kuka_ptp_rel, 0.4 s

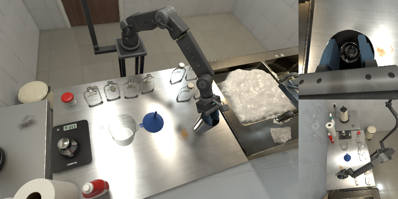R joints -25 50 69 -21 19 -153, 654 232 141, 67 18 -72, 26 -96 0, 37. Camera 829 -180 770, -47 22 -86, 29 95 9

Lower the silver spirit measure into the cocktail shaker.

PTP_REL {A1 0.01, A2 -0.20, A3 -0.14, A4 0.38, A5 0.27, A6 -0.38}
GRIP(51.9)
